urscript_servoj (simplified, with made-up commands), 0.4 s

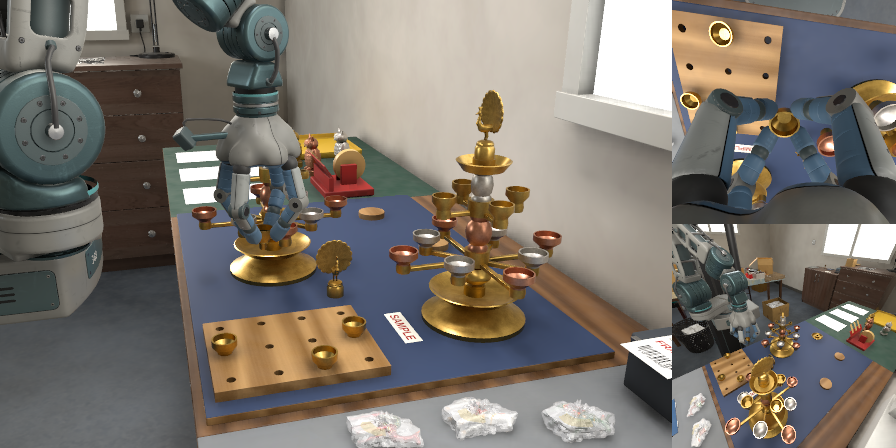R joints 58 -84 3 132 0 44 -27, 399 -22 156, 1 0 -100, 61 79 0, 26, tips 0 -22 156, 23 0 156, 0 23 157, -22 0 156. Torso joints 586. Base. Camera 270 -872 460, 25 91 -33, 96 -27 0
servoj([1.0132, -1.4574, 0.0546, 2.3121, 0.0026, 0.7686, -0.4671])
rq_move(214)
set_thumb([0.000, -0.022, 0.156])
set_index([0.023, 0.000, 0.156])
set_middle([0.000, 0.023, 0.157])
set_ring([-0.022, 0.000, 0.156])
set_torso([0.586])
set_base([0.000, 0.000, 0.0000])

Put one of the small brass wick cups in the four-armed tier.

servoj([0.8870, -1.4869, 0.0469, 2.0715, 0.0064, 1.0228, -0.2409])
rq_move(237)
set_thumb([0.000, -0.017, 0.154])
set_index([0.015, 0.000, 0.153])
set_middle([0.000, 0.013, 0.152])
set_ring([-0.012, 0.000, 0.152])
set_base([0.000, 0.000, -0.0001])
